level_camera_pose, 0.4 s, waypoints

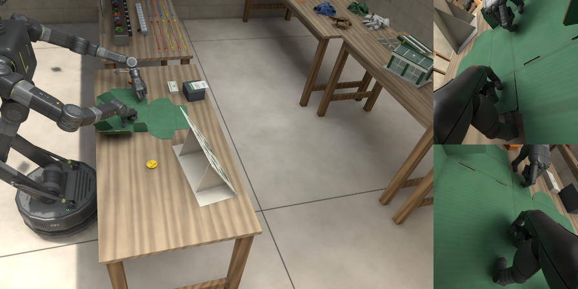R -392 1325 1492, 1 100 0, 27 0 96, 29, tips 16 16 107, 16 77 108, 6 44 75, -10 40 66, -21 39 60. L -363 1325 1720, 12 99 -5, -40 10 91, 29, tips 16 -17 107, 16 -77 107, 6 -44 74, -10 -40 66, -22 -39 59. Base. Camera 1324, 6 70 72, 100 -9 0
R402831623501600500527500596029t500500500i500500500m500500500r500500500l500500500 L409831680512599495460510591029t500500500i500500500m500500500r500500500l500500500 B500500500

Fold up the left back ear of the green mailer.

R402835622500600500526500597030t498500501i499505502r501500500l500500501 L410829678517596480462525589028r500500499l501500500
